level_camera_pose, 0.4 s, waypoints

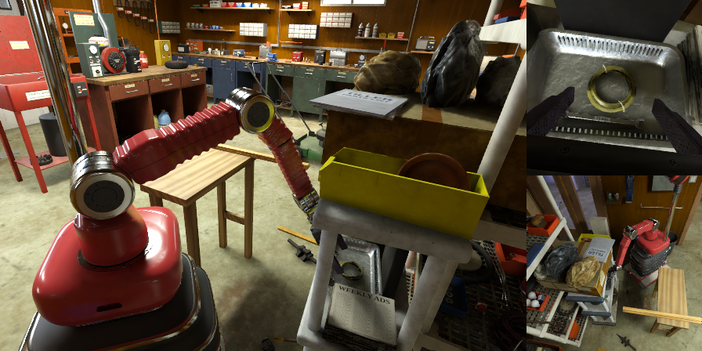R 317 749 832, 54 82 -21, -34 -1 -94, 128. Camera 815, 2 45 89, 100 -3 0
R579687458554582479466499406128

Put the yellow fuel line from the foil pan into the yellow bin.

R581688457554582480466499406128
